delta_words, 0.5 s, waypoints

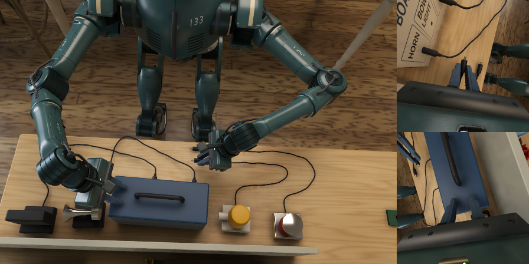R -154 804 176, 47 88 -7, -14 0 -99, 29. L 68 896 306, -46 89 -1, -1 0 100, 12. Base. Camera 959, 6 91 41, 100 -6 0

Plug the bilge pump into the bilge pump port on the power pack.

R right 3 down 15 tipaway 1 open 1 L left 72 up 26 near 1 ccw 19 close 12 B500500500
